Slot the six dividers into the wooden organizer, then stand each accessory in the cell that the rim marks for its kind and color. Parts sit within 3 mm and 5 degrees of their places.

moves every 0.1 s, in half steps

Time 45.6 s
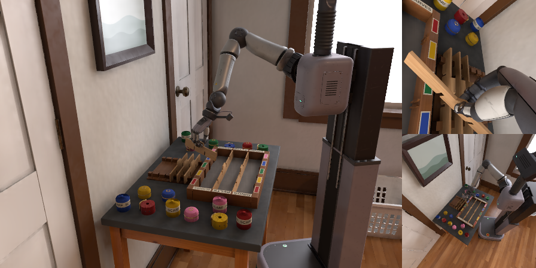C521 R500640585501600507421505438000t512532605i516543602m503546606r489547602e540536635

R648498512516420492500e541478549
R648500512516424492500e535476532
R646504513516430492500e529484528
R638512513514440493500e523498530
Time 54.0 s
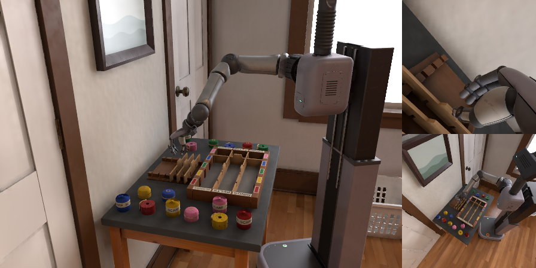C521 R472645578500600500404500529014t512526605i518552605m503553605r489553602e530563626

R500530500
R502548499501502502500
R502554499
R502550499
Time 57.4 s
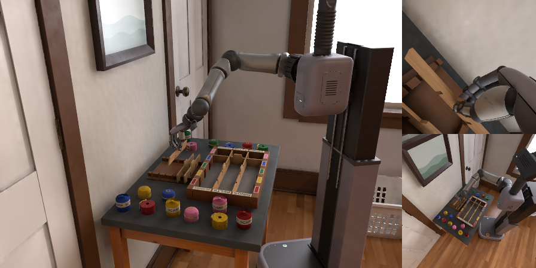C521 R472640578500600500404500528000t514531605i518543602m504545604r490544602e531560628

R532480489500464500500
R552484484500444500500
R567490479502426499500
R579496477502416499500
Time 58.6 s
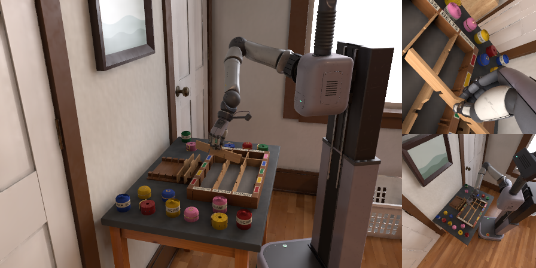C521 R517638571495598517446512417000t514531605i518543602m504545604r490544602e540547643

R618528497518446496500
R590534496510466499500
R558532497
R531520498502494499500
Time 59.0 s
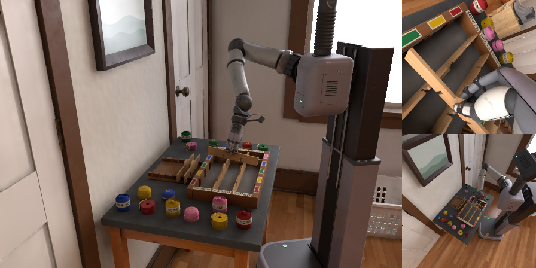C521 R531643571492597522463518409000t514531605i518543602m504545604r490544602e539549642

R512508498
hold
hold
hold
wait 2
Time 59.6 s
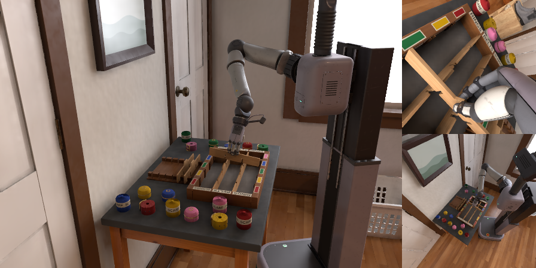C521 R532644571493597522464518409000t514531605i518543602m504545604r490544602e539550641

R499502498504494492500
R497504499505488485500
R497508497504488486500
R497510497
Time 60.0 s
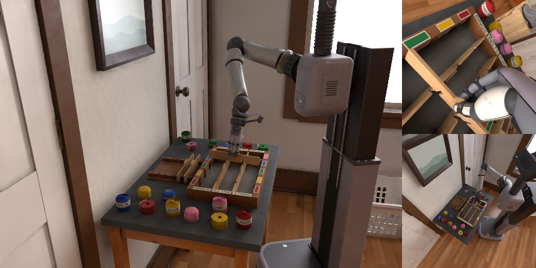C521 R532645571497597524470522407000t514531605i518543602m504545604r490544602e538546638

R499516498501498497500
R502520499501500502500
R504522499501500504500
R503520497502500506500
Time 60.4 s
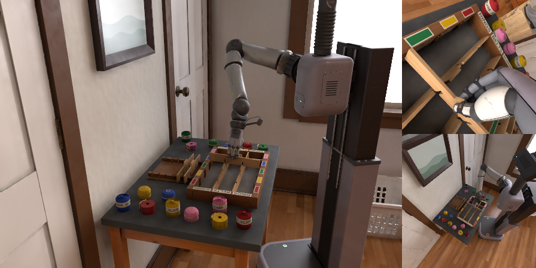C521 R532648571497597524470522407000t514531605i518543602m504545604r490544602e537549637

R507514495
R507508495
R508506497500500500500
R504506499499500496500
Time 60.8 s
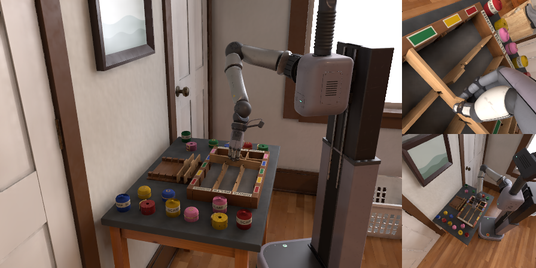C521 R533650571496597525470522407000t514531605i518543602m504545604r490544602e536552637

R500508500497500491500
R497510499495500487500
hold
hold
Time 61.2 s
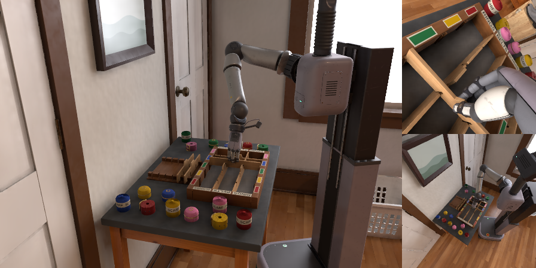C521 R532651571501597523471522407000t514531605i518543602m504545604r490544602e536551636

hold
hold
R500502500501500496500
R498506501499500492500
R496506499
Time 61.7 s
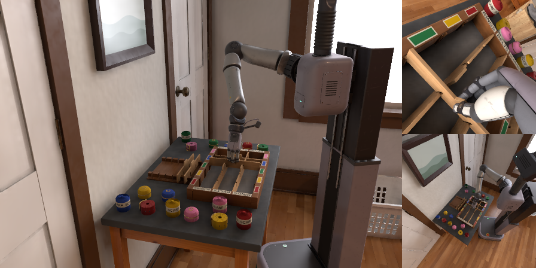C521 R532652571504597523472523407000t514531605i518543602m504545604r490544602e535550635

R496504499
R497504499501500502500
R500506500503500508500
R502510499502500512500
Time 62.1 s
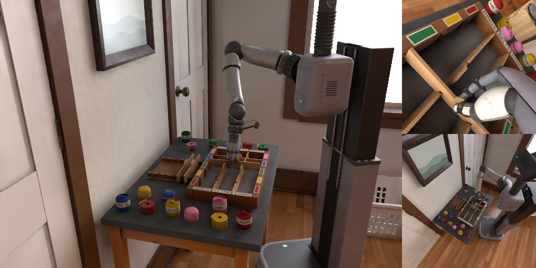C521 R532653571504597523472523407000t514531605i518543602m504545604r490544602e535551635

R503510497502500512500
R506508498
R505504496
R503504497499500498500
